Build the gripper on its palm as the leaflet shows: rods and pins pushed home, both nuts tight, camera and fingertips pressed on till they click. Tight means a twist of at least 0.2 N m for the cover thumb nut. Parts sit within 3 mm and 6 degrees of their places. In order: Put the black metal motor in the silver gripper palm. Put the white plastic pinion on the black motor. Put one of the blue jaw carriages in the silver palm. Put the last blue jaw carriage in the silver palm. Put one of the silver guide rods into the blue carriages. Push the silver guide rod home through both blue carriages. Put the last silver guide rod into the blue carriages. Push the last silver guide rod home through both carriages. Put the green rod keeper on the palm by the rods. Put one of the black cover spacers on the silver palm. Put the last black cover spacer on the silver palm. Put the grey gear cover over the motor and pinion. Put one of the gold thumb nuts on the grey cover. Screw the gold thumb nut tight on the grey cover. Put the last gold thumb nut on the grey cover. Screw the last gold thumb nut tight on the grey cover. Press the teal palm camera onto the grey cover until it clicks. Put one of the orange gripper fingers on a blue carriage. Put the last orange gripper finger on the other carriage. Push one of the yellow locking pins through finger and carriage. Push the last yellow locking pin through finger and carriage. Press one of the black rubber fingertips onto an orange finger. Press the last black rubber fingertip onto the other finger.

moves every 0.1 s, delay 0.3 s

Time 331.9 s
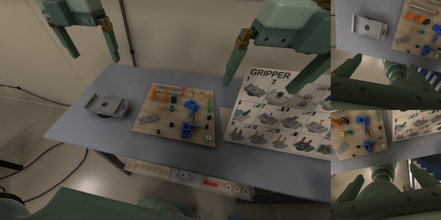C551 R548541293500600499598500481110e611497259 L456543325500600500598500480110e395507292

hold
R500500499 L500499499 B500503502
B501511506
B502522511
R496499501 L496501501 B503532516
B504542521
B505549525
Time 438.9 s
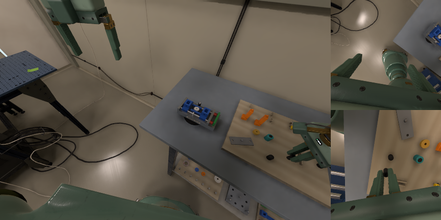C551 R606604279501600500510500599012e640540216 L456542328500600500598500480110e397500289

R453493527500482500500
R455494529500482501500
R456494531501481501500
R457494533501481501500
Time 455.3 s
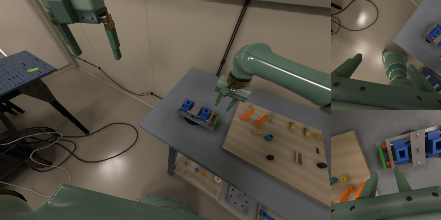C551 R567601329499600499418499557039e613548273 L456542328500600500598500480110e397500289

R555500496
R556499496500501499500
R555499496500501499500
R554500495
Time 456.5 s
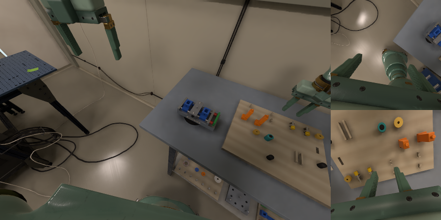C551 R637601322499600500420499561039e631549250 L456542328500600500598500480110e397500289

R547507476
R542513478
R533519482
R518520491500501499500
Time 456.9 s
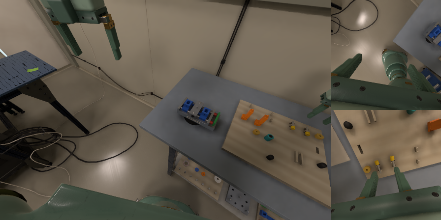C551 R658603313499600500422500562039e633549246 L456542328500600500598500480110e397500289

R505517498
R500510500
hold
hold
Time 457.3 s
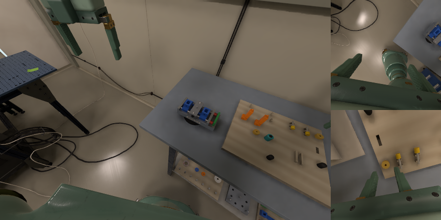C551 R672609306499600500422500563039e632551246 L456542328500600500598500480110e397500289

hold
hold
hold
R499507500
R499515500501500501500
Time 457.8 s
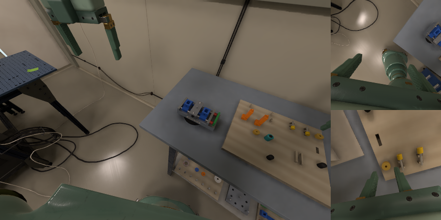C551 R673612306500600500423500563039e632552246 L456542328500600500598500480110e397500289

R499521500
R499521500
R500518500
R500513500
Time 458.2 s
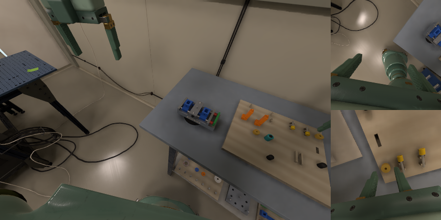C551 R672615306500600500423500563039e631553247 L456542328500600500598500480110e397500289

hold
hold
hold
R500500499500500500461
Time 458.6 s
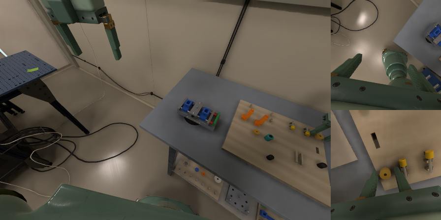C551 R672624306499600500423499563039e630556249 L456542328500600500598500480110e397500289

hold
hold
R500499500
R500498500
R500494500
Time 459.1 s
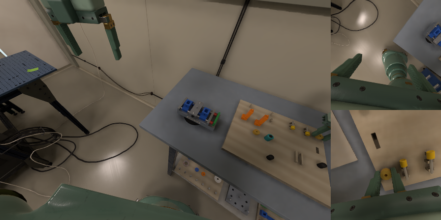C551 R672624306499600501423499563025e630557249 L456542328500600500598500480110e397500289

R500488500
R500484500
R499484499
R499490499
R500496500
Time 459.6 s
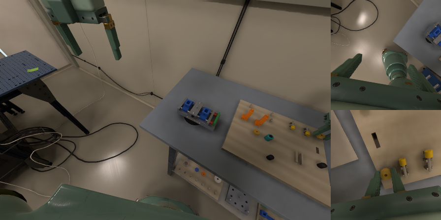C551 R672621306499600501423499563024e630556248 L456542328500600500598500480110e397500289

R500499500
hold
hold
hold
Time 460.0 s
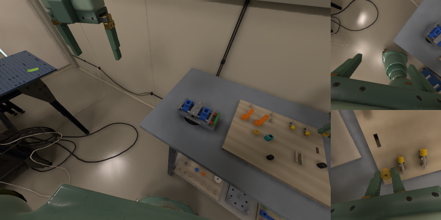C551 R672617306499600501423499563024e631554247 L456542328500600500598500480110e397500289

R495492500500498500500e504493495
R488485502500495500500
R473482503500490500500
R458483504500486500500
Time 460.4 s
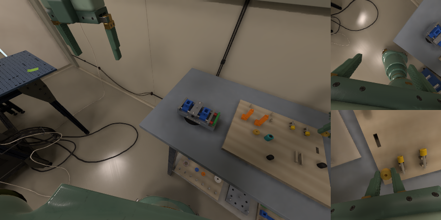C551 R672617306499600500422499563024e631554247 L456542328500600500598500480110e397500289

R449485505500484500500
R445488505499483501500
R444490506499484502500
R444491506499484501500
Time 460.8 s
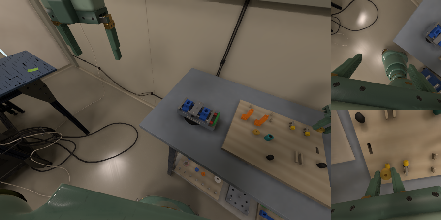C551 R659610308500600501413500550024e634551240 L456542328500600500598500480110e397500289

R443492507500484501500
R443492508500484501500
R444492509499484501500
R444492512499483500500
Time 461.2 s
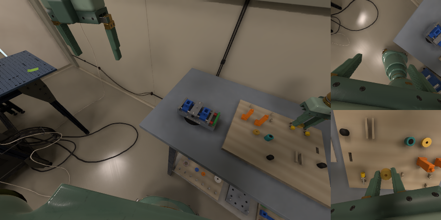C551 R635606310500600500404500528024e635550237 L456542328500600500598500480110e397500289

R445493514500484500500e489500526
R445493516500484501500
R447493518500484501500
R447494520500484500500
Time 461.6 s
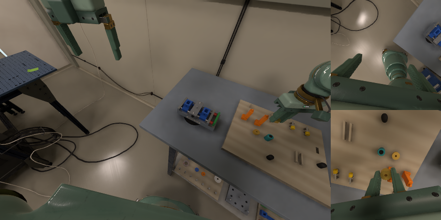C551 R615603314500600500400500507024e633552244 L456542328500600500598500480110e397500289

R448495522500484500500
R448494524501484500500
R450495525501484500500
R450495526501484500500
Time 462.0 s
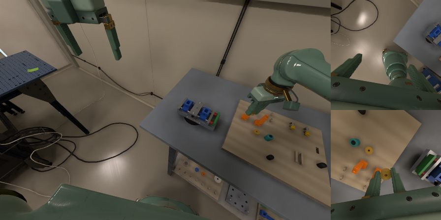C551 R592601322500600499401499483024e625552258 L456542328500600500598500480110e397500289

R451496526500484501500
R450497526501484501500
R451500526501484500500
R456505523501484500500
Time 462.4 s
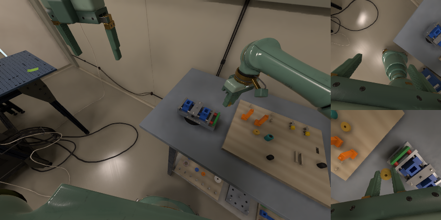C551 R568599334500600499409499458024e611552273 L456542328500600500598500480110e397500289

R470510516501488500500
R484514508501492500500
R495514503
R499513501
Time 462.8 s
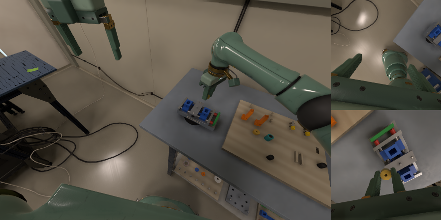C551 R550599343499600499420499440024e592553285 L456542328500600500598500480110e397500289

R500507500
hold
hold
R501500499
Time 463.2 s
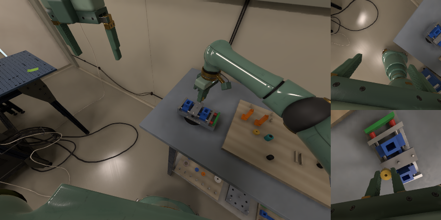C551 R545606346499600499425499434024e587557287 L456542328500600500598500480110e397500289

hold
hold
R500503500
R501506500501499500500
R501507499
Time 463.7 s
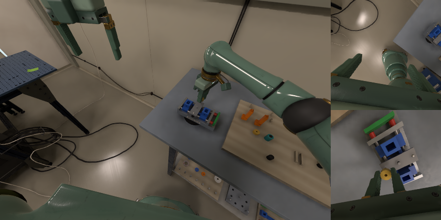C551 R545606346499600499425499434024e587557286 L456542328500600500598500480110e397500289

R501506499
R500504500
R500502500
hold
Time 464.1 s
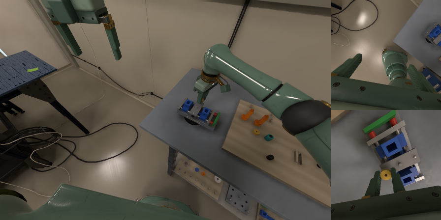C551 R546608346499600500425500434024e587559286 L456542328500600500598500480110e397500289

hold
R500500500500524500500
R500499500500547500500
R500499500500556500500
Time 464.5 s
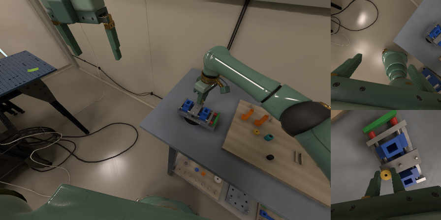C551 R546609346500600500425500434024e587559286 L456542328500600500598500480110e397500289

R500499500500556500500
R500499500500558500500
R500499500500558500500
R500499500500557500500
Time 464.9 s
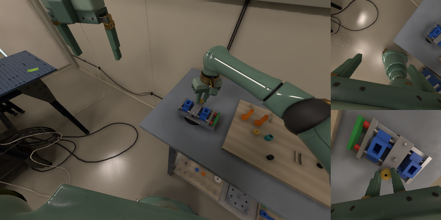C551 R546609346500600500400500492024e587557286 L456542328500600500598500480110e397500289

R500499500500557500500
R500499500500557500500e502488501
R500499500500557500500
R501499500500558500500
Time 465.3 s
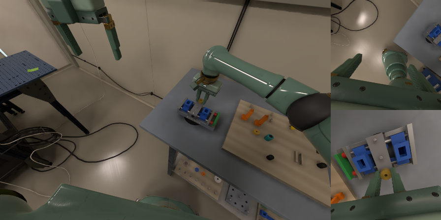C551 R545609346500600499421501561024e588554287 L456542328500600500598500480110e397500289

R501499500500557500500
R501499500500557500500
R501499500500558500500
R501499500500558500500
